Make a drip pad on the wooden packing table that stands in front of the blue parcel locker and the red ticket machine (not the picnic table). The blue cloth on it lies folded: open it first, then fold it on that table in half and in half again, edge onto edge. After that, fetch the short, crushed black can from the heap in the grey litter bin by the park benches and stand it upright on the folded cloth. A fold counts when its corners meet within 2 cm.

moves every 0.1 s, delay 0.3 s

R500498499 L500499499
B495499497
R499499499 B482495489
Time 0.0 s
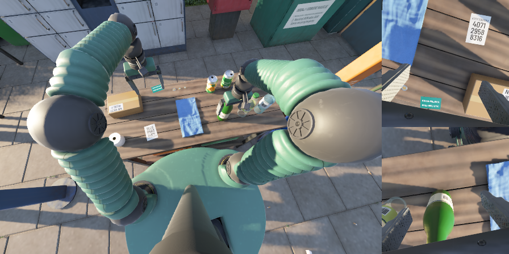C569 R550648330500600500404500471110e547537264 L452627346500600500404500471110e452548269

B468492480
L504494493 B461490475
B462491477
B473493483
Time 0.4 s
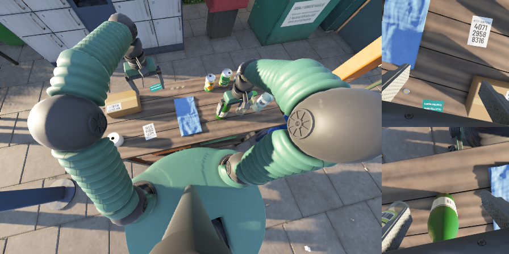C569 R551648329501600499404500471110e548537264 L453628346501600499404500471110e453548268

B488497492
L493504506
hold
hold
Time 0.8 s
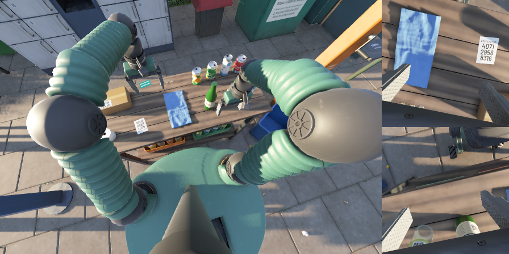C569 R549648331499600500404499471110e544537267 L451626347499600500404499471110e449549271

R501497495
hold
hold
hold
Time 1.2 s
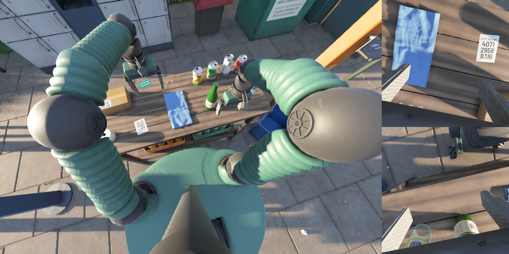C569 R550648330500600499404500471110e548537264 L452628346500600499404500471110e452548268

hold
hold
R499497498 L500499498500500500496
R500492498 L504504500
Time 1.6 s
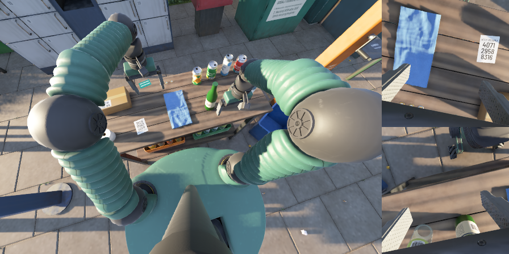C569 R550648330500600500404500471110e547537264 L452628346500600500404500471110e452548268

R500484499 L510511503500500500491
R500472499 L519521508
R499460500 L527530511501500500489
R500456503 L532536513
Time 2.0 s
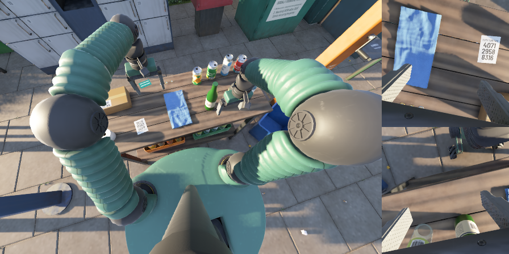C569 R550646330500600500404500471110e547537264 L453629347500600500404500471099e452549269

R500457508 L534538514501500500489
R500468517 L535539515
R500480524 L536540516500499499489
R501490523 L536540516
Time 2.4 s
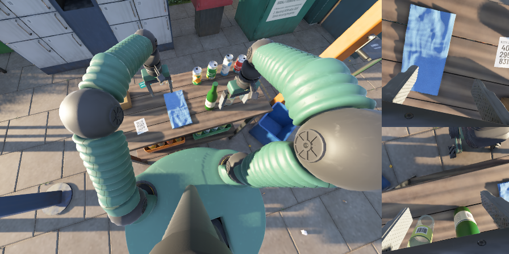C569 R550631331500600500404500471110e547537257 L464642352500600500404499471079e456553276

R501496517 L535541515501500500492
R500499507 L532541513e512531521
R499499500501500500500 L527542510e507533521
L517544507e504531518
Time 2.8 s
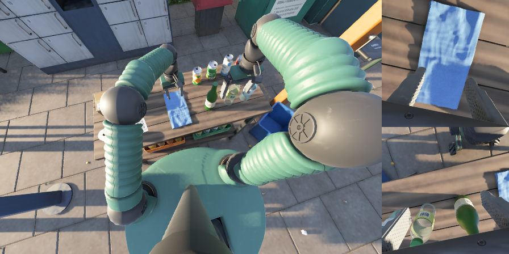C569 R550623340500600499404500471110e547537262 L479660359500600499404499470057e462564286

L508543503
R499498499 L502532501
L500520500
L500508499
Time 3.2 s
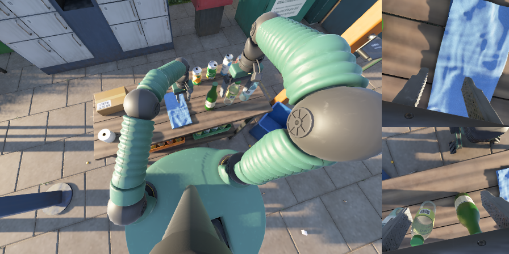C569 R550623341500600500404500471110e547537264 L489679363499600499404499471055e466577295

hold
L499498499
hold
hold
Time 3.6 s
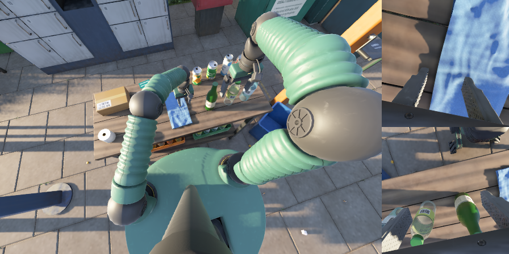C569 R550623341500600500404500471110e547537264 L490687363500600500404499471055e467583297

hold
R499498498
R499497497 L499497498
R499496497
L499497498
hold
